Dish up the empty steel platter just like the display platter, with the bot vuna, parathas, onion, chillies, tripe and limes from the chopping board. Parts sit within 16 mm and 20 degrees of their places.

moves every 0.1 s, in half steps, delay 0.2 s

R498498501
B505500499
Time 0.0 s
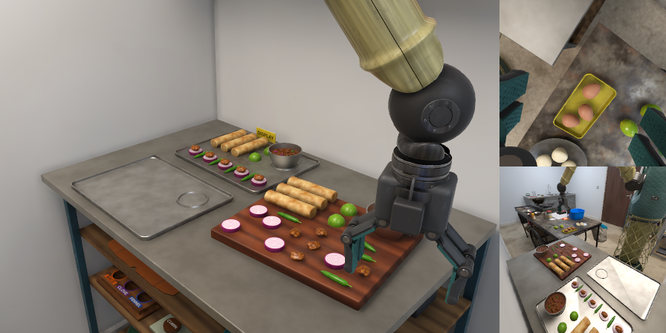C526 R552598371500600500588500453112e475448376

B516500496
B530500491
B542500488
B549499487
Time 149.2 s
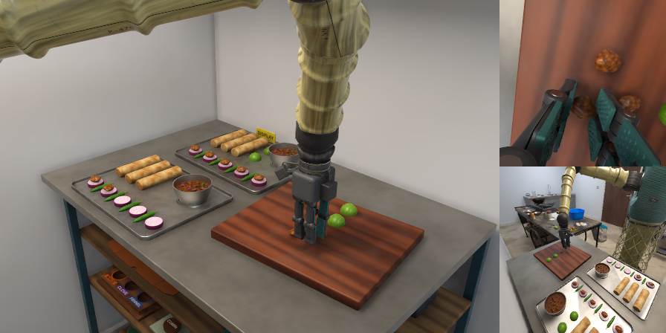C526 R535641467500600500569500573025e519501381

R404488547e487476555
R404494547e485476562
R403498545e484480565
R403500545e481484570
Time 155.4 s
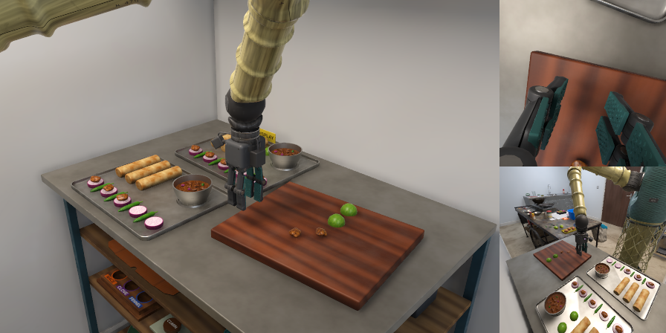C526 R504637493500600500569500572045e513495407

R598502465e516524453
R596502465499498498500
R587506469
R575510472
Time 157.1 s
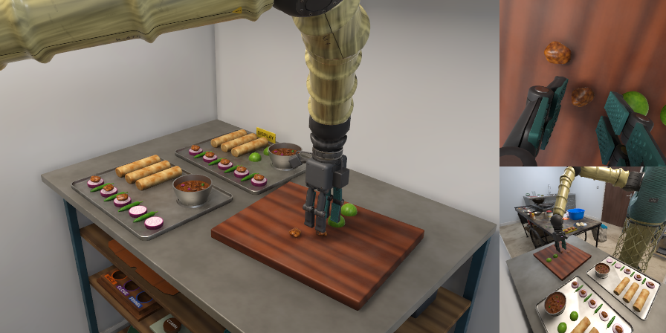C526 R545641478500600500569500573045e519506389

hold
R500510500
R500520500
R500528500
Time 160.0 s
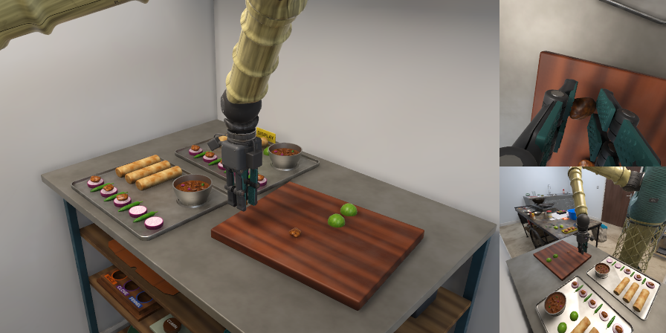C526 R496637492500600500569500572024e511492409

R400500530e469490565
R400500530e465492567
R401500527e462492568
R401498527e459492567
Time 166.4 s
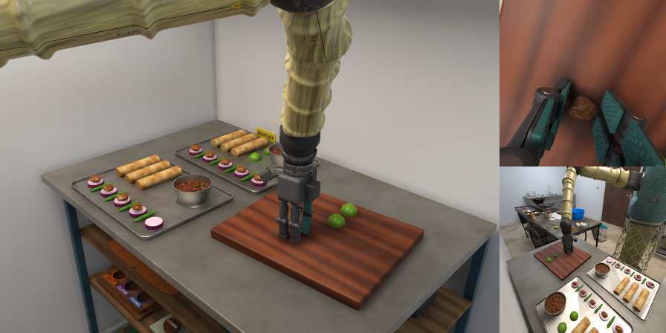C526 R529649478500600500558500581026e518506394

R498480501
R492462503
R471452508500502500500
R445452512500504500500e492464501
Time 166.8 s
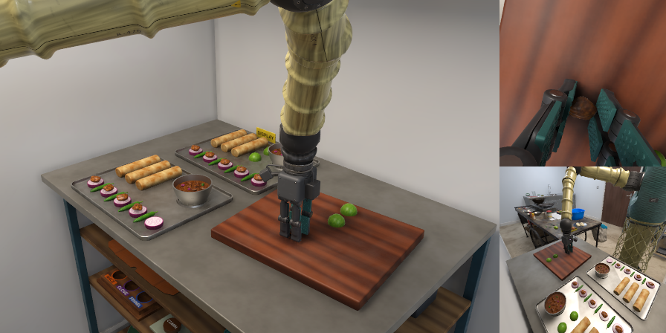C526 R529648478500600500558500581026e518505393

R420462519499504498500e489466516
R404476522498506501500e486468532
R396488524498506501500e482472548
R396496524500506500500e481476555
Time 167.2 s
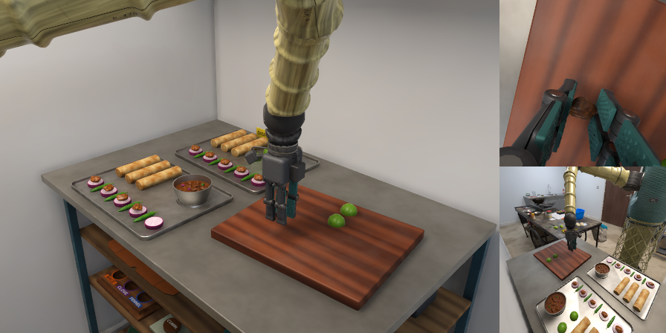C526 R518638480500600501560499580026e517497393

R394500523501506502500e479478558
R394500523501508502500e477482563
R394498523500508500500e474484566
R396498523498506501500e472486567
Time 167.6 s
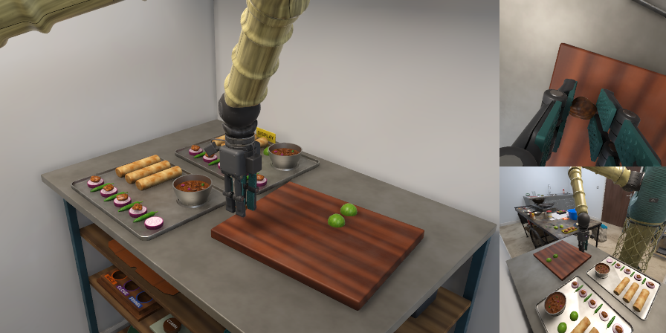C526 R496637485500600500564499577026e512491405

R396500524499506503500e469488570
R396500524501506502500e467492570
R396504523500506500500e464496574
R398510524500506500500e462502574
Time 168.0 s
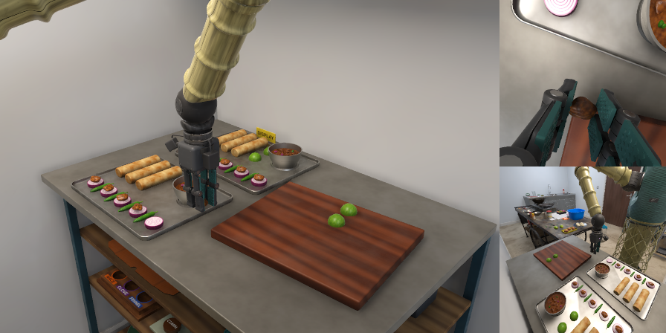C526 R472637491500600500568500573026e506487421

R410522522501506502500e463514572
R427534516501506502500e469522563
R453538510e480528547
R476536504500502500500e489526531
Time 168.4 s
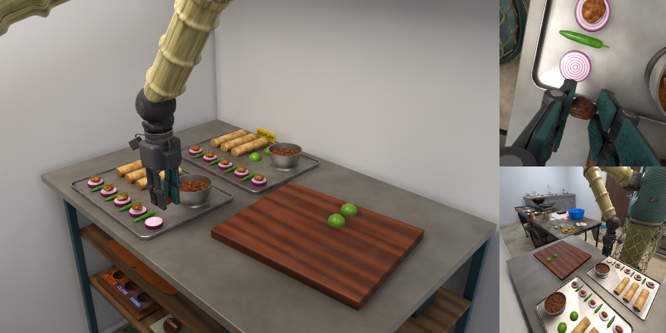C526 R451640496500600500572500570026e497488437

R492520503500502500500
R500506500
hold
hold
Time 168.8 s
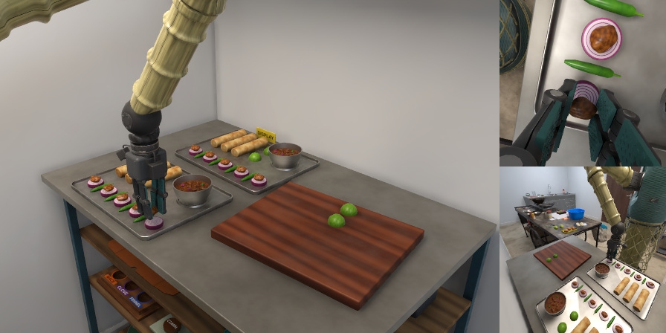C526 R444647497500600500573500568026e494493445

hold
hold
R500514500
R500526500
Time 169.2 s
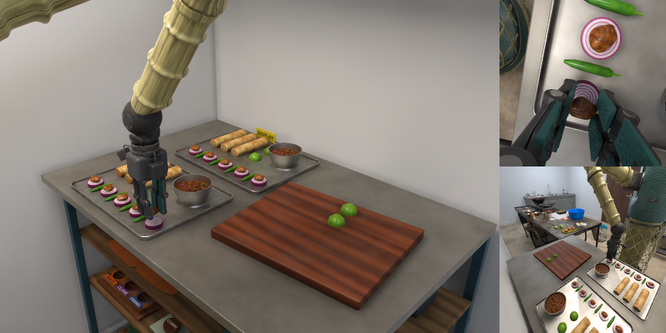C526 R444647497500600500573500568026e494493445

R500526500
R498518501500500500511
R497510499
hold
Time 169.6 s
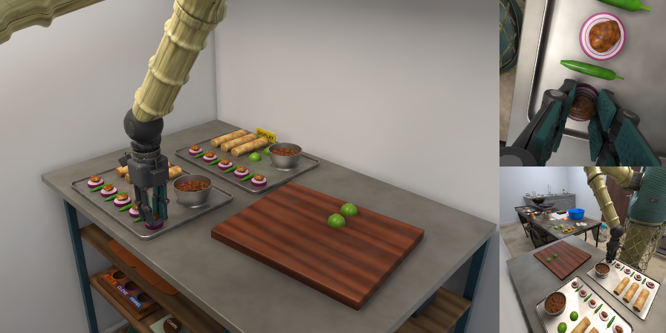C526 R444651497500600500573500568026e493495447

hold
R501496502
R501480502e506488487
R502460499500500500518e509474476
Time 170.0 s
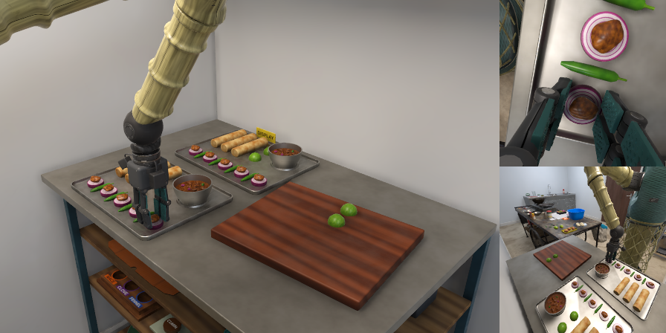C526 R444652497500600500573500568037e493496448

R518448498500504500500e513462464
R541444497500508500500e521460449
R570454495500512500500e531470435
R592470492500516500500e537486428
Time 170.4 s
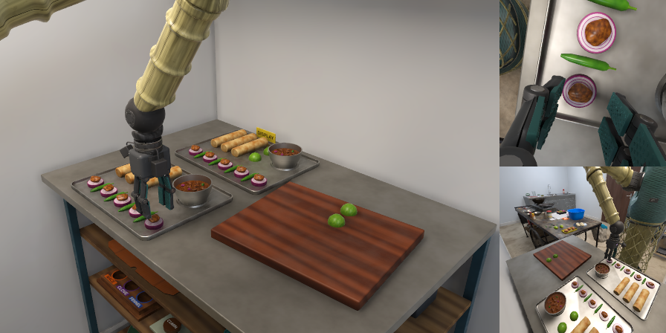C526 R447643497500600500575500567055e495491443

R603484493500518500500e538498430
R605494492500520500500e535506435
R605500492500520500500e533514440
R605500492500520500500e528514446
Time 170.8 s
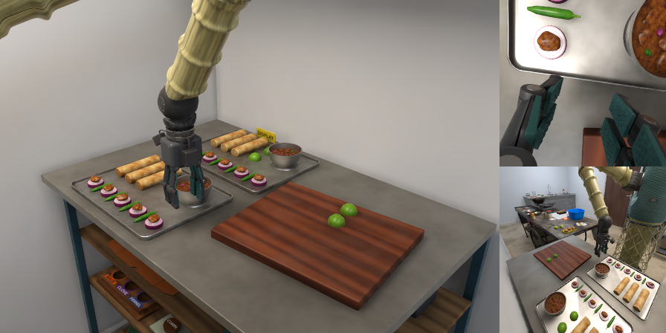C526 R468637496500600500582500557055e502487428

R605498492499520498500e524514452
R603498493499520498500e522514452
R603500493500520500500e519518458
R605500492500518500500e518518460
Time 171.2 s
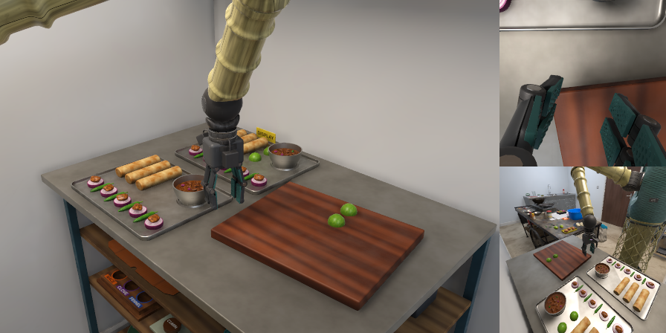C526 R491637494500600500590500544055e509491415

R605500492499518498500e518522465
R603500493499520498500e515524470
R603500493499520498500e513524475
R604500495501520497500e511524482
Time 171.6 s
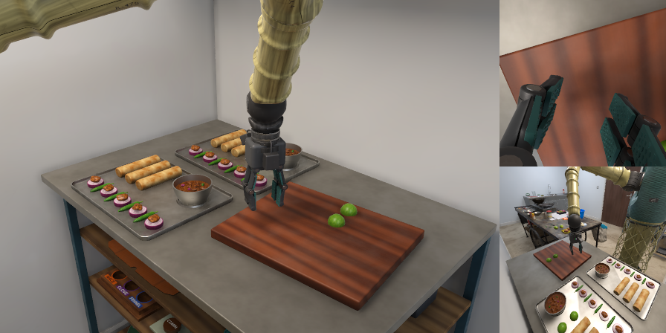C526 R515637492499600500595501530055e513495406

R604500495501520497500e509524484
R601502493499520498500e508526491
R592504492499518498500e507528496
R578508495499516498500
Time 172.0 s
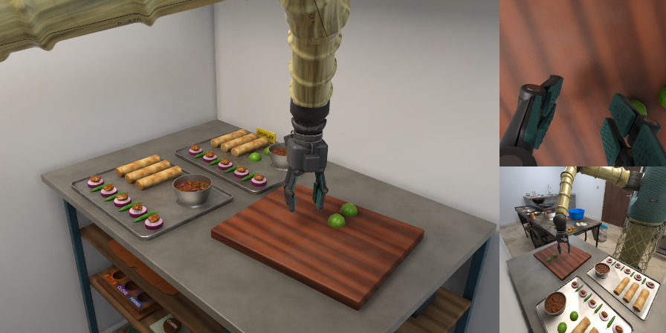C526 R538637490499600500599500515055e516501401

R558510497501512497500
R537512498501508497500
R516508499
hold
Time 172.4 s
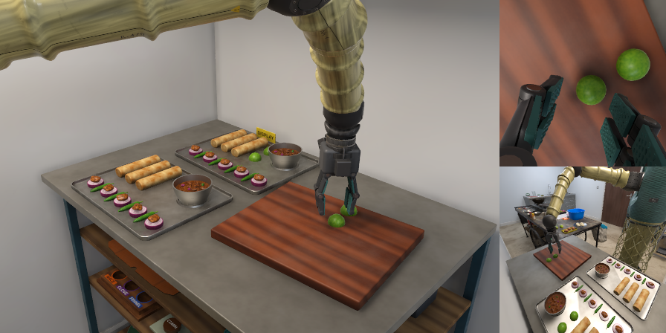C526 R554640489500600500600500504055e517507401

R498498501
hold
hold
hold
R498512501
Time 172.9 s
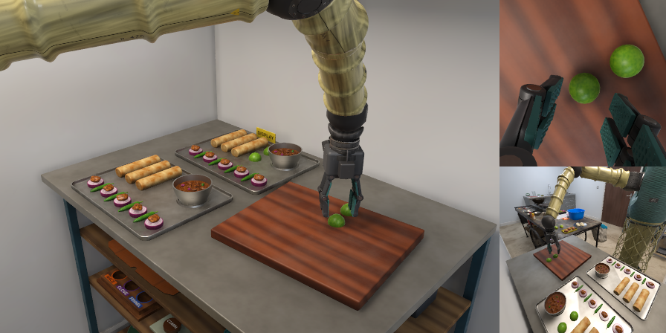C526 R555640489500600500600500503055e517509401

R498524501
R499532503
R499532503
R497526499
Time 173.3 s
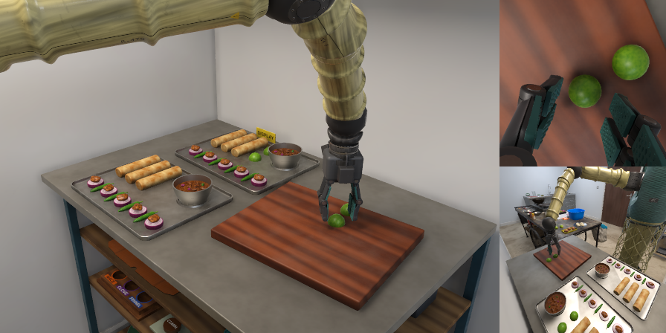C526 R555644489500600500600500503055e517510402

R499516498
R499508498
R498502501500500500500
hold
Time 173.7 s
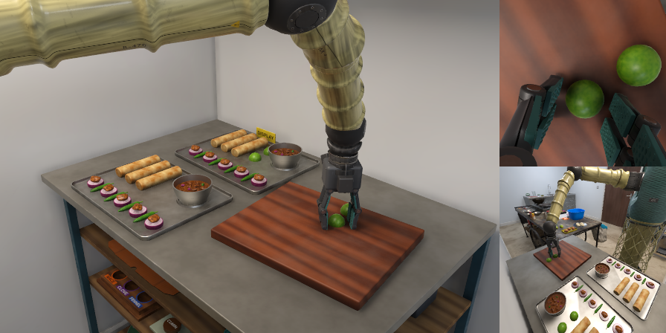C526 R555649489500600500600500503055e517514405

R498498501500500500482
hold
hold
hold
R500490500
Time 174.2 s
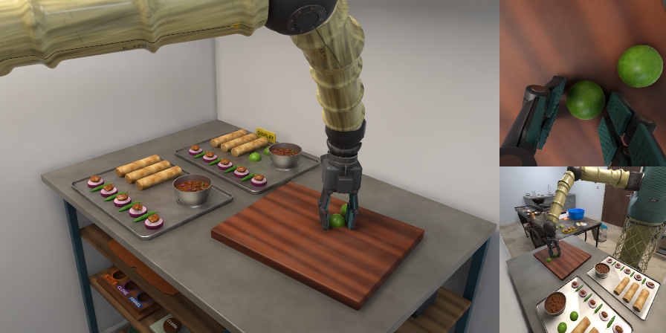C526 R555649489500600500600500503040e517514405

R498472501e502488489
R485456507e501478485
R463450515500496500500e496464495
R439454527500490500500e492460507
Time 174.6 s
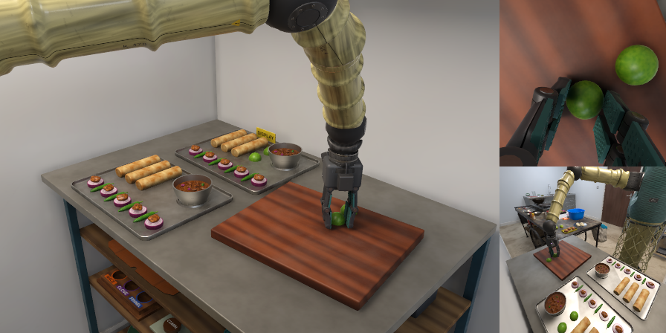C526 R555647489500600500600500503038e517512404

R419468536498484501500e489464516
R408482540498478501500e488476527
R404490541500474500500
R403498539500472500500
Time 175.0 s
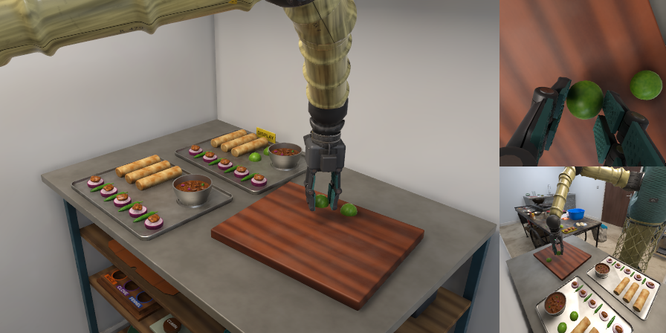C526 R543638494500600500600500510038e516504404

R404498541500472500500e484486541
R405498543501472502500e484492541
R404498541501470502500e481490544
R404498541500470500500e480494547
